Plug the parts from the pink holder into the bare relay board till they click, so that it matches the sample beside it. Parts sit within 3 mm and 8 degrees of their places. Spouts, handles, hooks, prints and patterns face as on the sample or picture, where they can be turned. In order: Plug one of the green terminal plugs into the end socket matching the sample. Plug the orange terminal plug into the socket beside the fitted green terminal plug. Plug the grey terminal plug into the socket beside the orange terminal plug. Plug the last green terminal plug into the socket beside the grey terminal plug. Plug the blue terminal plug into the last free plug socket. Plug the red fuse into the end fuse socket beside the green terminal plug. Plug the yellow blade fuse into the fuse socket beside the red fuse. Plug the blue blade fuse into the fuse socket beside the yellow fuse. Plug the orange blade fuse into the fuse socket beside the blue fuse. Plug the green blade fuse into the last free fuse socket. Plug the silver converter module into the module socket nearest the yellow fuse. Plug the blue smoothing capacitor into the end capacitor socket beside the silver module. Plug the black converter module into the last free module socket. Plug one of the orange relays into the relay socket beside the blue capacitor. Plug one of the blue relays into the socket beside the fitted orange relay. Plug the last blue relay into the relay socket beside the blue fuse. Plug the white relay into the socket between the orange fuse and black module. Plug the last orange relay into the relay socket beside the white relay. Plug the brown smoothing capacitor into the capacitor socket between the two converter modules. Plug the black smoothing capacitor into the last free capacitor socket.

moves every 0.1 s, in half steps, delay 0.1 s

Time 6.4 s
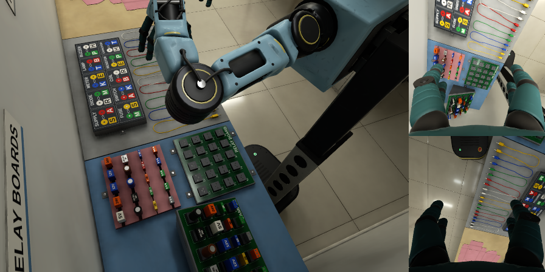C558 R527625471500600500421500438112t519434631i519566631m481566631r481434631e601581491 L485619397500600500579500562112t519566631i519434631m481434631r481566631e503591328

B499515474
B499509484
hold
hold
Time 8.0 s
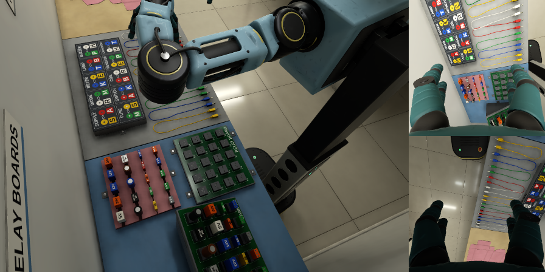C558 R529625473500600500416500445112t519434631i519566631m481566631r481434631e603581487 L475628415482598505598518505112t519566631i519434631m481434631r481566631e490588337

L480538568483620551500
L484538568477630556500
Re496500495 L488536567468640562500e494466520
L493536562461646570500e495458518
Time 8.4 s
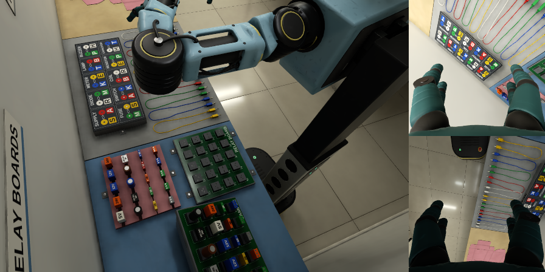C558 R529625473500600500416500445112t519434631i519566631m481566631r481434631e604581487 L471635427462591516570540440112t519566631i519434631m481434631r481566631e488586342

L496534556453658577500e499448513
L504534549444666586500e502452510
L513532538441662589500e505458502
L519532529438662597500e507460501
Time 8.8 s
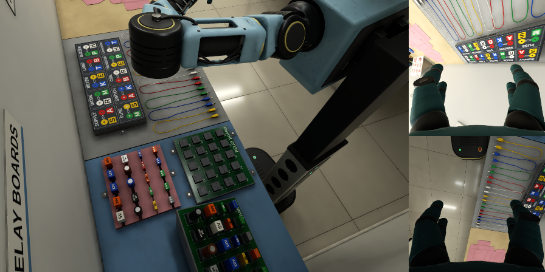C558 R529625473500600500416500445112t519434631i519566631m481566631r481434631e604580487 L469641438448577536477528407112t519566631i519434631m481434631r481566631e488579345

L523534516436664603500e511460495
L529540500435668610500e514462487
L538548481436670613500e517466484
L545558458442670611500e520472476
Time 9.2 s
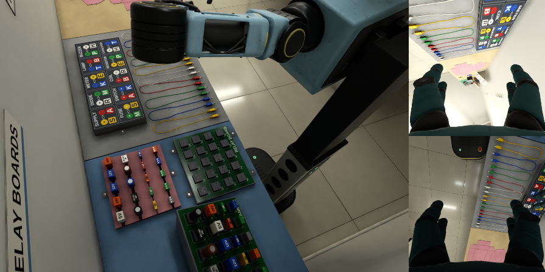C558 R529625473500600500416500445112t519434631i519566631m481566631r481434631e603581487 L472647443454565560411463472112t519566631i519434631m481434631r481566631e489572344

L553572431448664600500e521482469
L553586402452652580500
L555602373453638558500
L550612342448624541500
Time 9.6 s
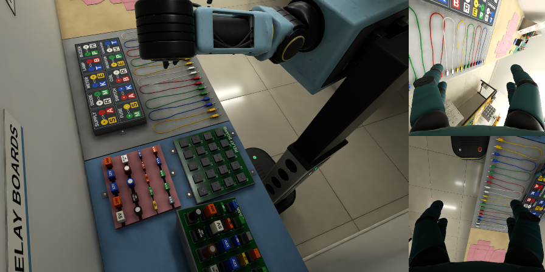C558 R529625473500600500416500445112t519434631i519566631m481566631r481434631e603580487 L481659434483566573470426560112t519566631i519434631m481434631r481566631e493568339

L545616316441612526500e514510472
L537610291436604518500e513512475
L529600275431596511500e513514475
L519584266429588507500e512516477
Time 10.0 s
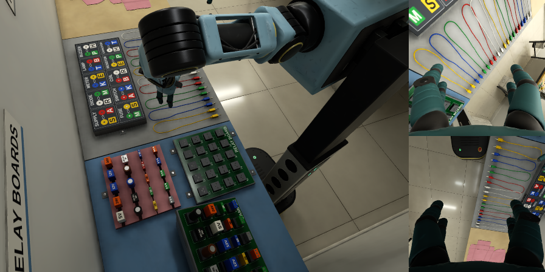C558 R529625473500600500416500445112t519434631i519566631m481566631r481434631e604580487 L489679404513586549536450578112t519566631i519434631m481434631r481566631e496570333

L512564270429578503500e512516477
L504542282432570499500e508516483
L497524300436562498500e508516483
L492510324442552497500e504516489
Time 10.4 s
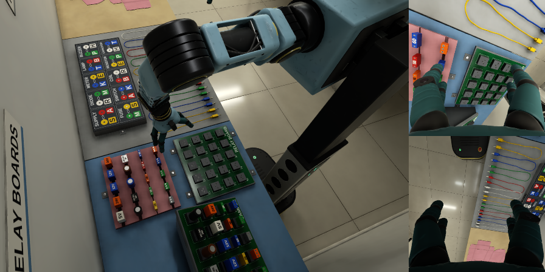C558 R529625473500600500416500445112t519434631i519566631m481566631r481434631e604581487 L492692363523597501575481564112t519566631i519434631m481434631r481566631e499572329

L491500351448542497500e504516489
L491494381457534497500e503512492
L491490410466526498500e499512498
L496492441475518498500e499508498
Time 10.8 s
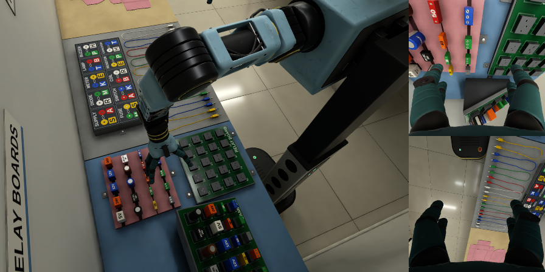C558 R529625473500600500416500445112t519434631i519566631m481566631r481434631e604581487 L490693334521591465590496543112t519566631i519434631m481434631r481566631e500574327

L499494468
hold
L501498497
hold
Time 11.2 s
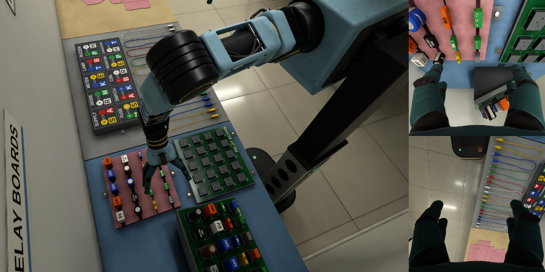C558 R529625473500600500416500445112t519434631i519566631m481566631r481434631e604581487 L490692325519587454593499536112t519566631i519434631m481434631r481566631e500575326

hold
hold
hold
L504498500
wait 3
L503496501t500489500i500511500m500511500r500489500
Lt500488500i500512500m500512500r500488500
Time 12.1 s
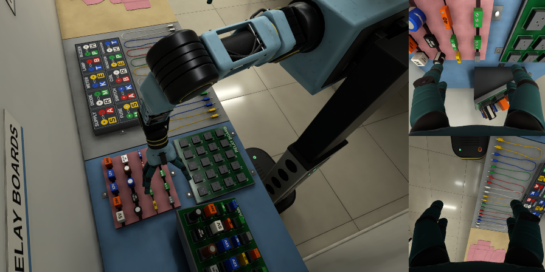C558 R529625473500600500416500445112t519434631i519566631m481566631r481434631e604581487 L490692325519587454593500536112t519566631i519434631m481434631r481566631e500574326

Lt500489500i500511500m500511500r500489500
L504502498t500489499i500511499m500511499r500490499
L504504498t500489500i500511500m500511500r500489500
L504506498t500489500i500511500m500511500r500489500
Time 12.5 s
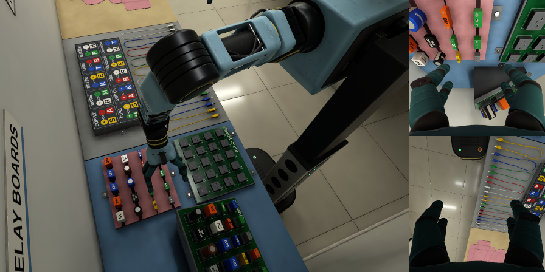C558 R529625473500600500416500445112t519434631i519566631m481566631r481434631e604581487 L490692326519587454593500536089t519552631i519447631m481447631r481553631e500574326

L502506499t500488500i500512500m500512500r500488500
L502508499t500488500i500511500m500511500r500489500
L502508499t500488500i500511500m500511500r500489500
L504508500t500488500i500512500m500512500r500488500
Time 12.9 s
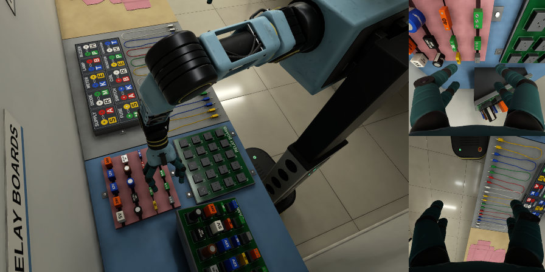C558 R529625473500600500416500445112t519434631i519566631m481566631r481434631e604581487 L490693326519587454593499536060t519537631i519461631m481461631r481540631e499575327

L504508500t500488500i500512500m500512500r500488500
L504510500t500489500i500512500m500512500r500488500
L502510499t500495500i500511500m500511500r500489500
L502510499t500496500i500506500m500506500r500494500
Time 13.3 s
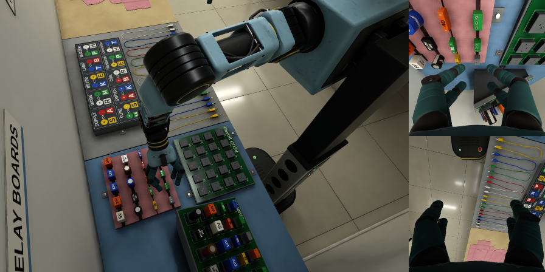C558 R529625473500600500416500445112t519434631i519566631m481566631r481434631e604581487 L490695326519587454593500536033t519522631i519474631m481474631r481527631e499577327

L502510499i500502499m500502499r500498499
L504512498t500492498i500510497m500510497r500490497
L504512500t500499500i500502500m500502500r500498500
L504512500t500501500
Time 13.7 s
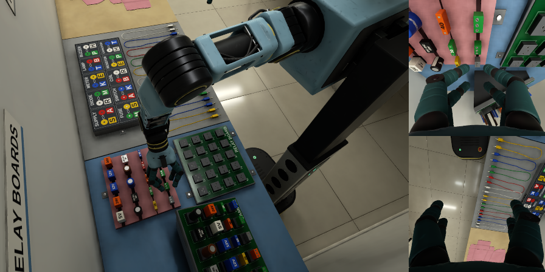C558 R529625473500600500416500445112t519434631i519566631m481566631r481434631e604581487 L490697326519587454593500536020t519517631i519481631m481481631r481519631e498579328

L502510499
L502510499499500503500
L502510499
L504510500
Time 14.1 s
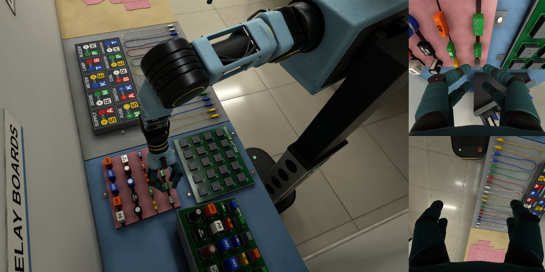C558 R529625473500600500416500445112t519434631i519566631m481566631r481434631e604581487 L490699326518587454593500536020t519518631i519482631m481482631r481518631e497580329

L502508499
L502508499
L502508499
L503508501
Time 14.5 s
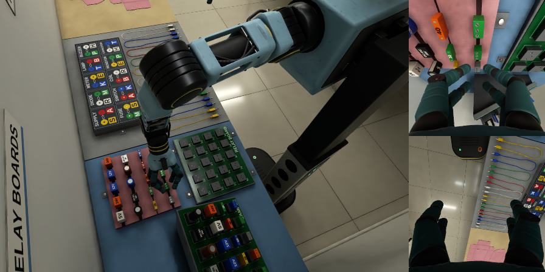C558 R529625473500600500416500445112t519434631i519566631m481566631r481434631e604581487 L490701325518587453593500536020t519518631i519482631m481482631r481518631e496582329

L503506501
L503506501
L504504498
L504504498
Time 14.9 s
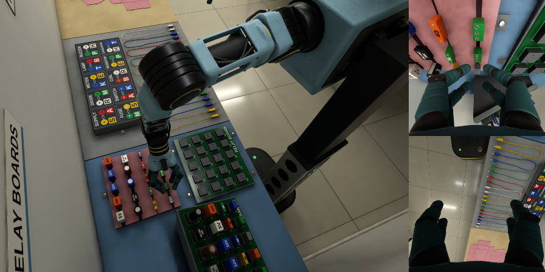C558 R529625473500600500416500445112t519434631i519566631m481566631r481434631e604581487 L490703326518587453593500536020t519518631i519482631m481482631r481518631e496583330

L504504498
L502504499
hold
hold
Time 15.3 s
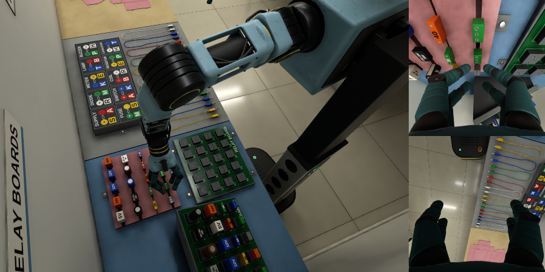C558 R529625473500600500416500445112t519434631i519566631m481566631r481434631e604581487 L490704325518587453593501536020t519518631i519482631m481482631r481518631e495584330

hold
L505514498
L507526497
L507534497
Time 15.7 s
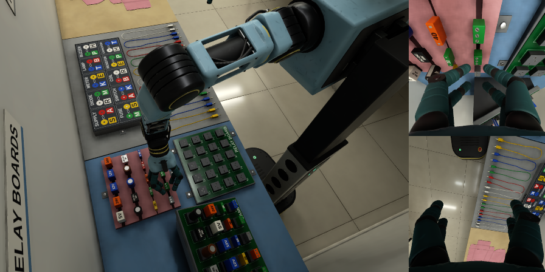C558 R529625473500600500416500445112t519434631i519566631m481566631r481434631e604581487 L490705325518587453593501536020t519518631i519482631m481482631r481518631e495584330

L505530498
L504520498
L504512498
hold
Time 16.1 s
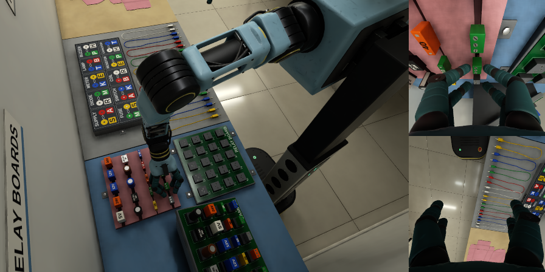C558 R528625473500600500416500445112t519434631i519566631m481566631r481434631e604581487 L490710325518587453593500536020t519518631i519482631m481482631r481518631e494589332

Lt500495500i500505500m500505500r500495500
L503498501
L503494501t500499500i500501500m500501500r500498500
L503486501t500491496i500514494m500514494r500486494
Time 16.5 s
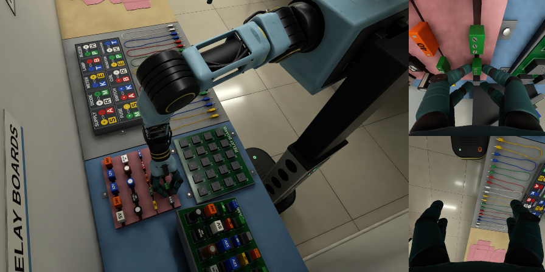C558 R529625473500600500416500445112t519434631i519566631m481566631r481434631e604581487 L490711325518587453593501536014t519515631i519485631m481485631r481515631e494590332

L507478501t500484493i500524488m500524488r500476488
L528470505t500480490i500530483m500529483r500471483
L557466510i500530483m500522487r500478487
L590468515t500483491i500528484m500520488r500480488
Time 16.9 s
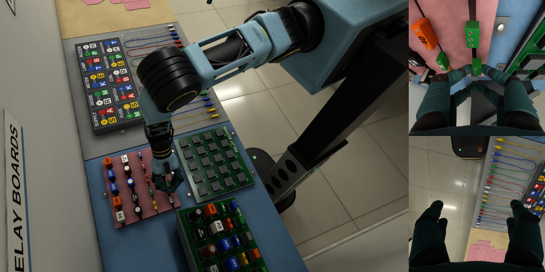C558 R528625473500600500416500445112t519434631i519566631m481566631r481434631e604581487 L493707326518587453593501536009t519512630i519487630m481495627r481505627e494587331

L614474520t500484492i500527485m500518489r500482489
L628482522498500501500t500484493i500526486m500518490r500483490
L631486525499500503500t500485493
L631488525m500517490
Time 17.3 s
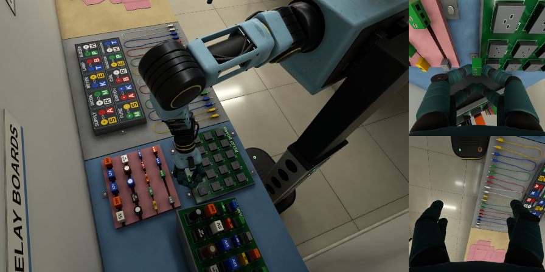C558 R529625473500600500416500445112t519434631i519566631m481566631r481434631e604581487 L512703329517587453593502536009t519512630i519487630m481495628r481505627e496583330

L632490527t500481491i500531482m500522486r500478486
L631492525498498501500t500471482i500543466m500535471r500466471
L632494527499498503500t500468478i500546459m500538465r500463465
L629498524r500462465
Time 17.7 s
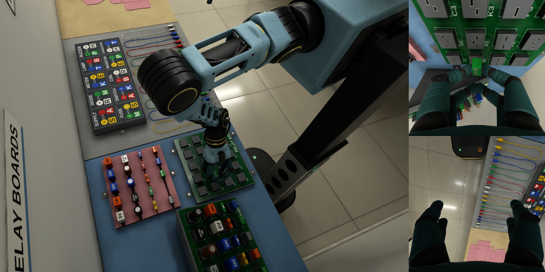C558 R529625473500600500416500445112t519434631i519566631m481566631r481434631e603581487 L534701334516586452593503536008t519512629i519488630m481496627r481505627e494589331

L622504523t500468478i500546458m500537464
L595516513e503590531
L564524502500500500500e504570529
L531522497
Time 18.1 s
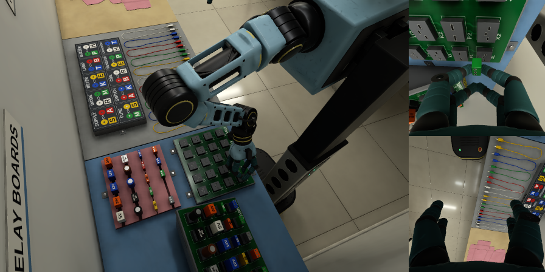C558 R529625473500600500416500445112t519434631i519566631m481566631r481434631e603581487 L554703337515587452593504536008t519511629i519488630m481496627r481505627e494605336

hold
hold
hold
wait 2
L504500498504502500500
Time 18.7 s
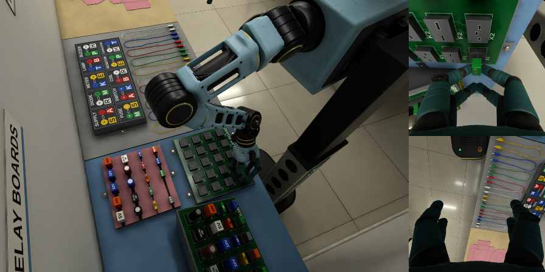C558 R529625473500600500416500445112t519434631i519566631m481566631r481434631e603580487 L556705337515587452593504536008t519511629i519488630m481496627r481505627e494610338

L505502496507502501500
L506504493
L506506493
L504508494
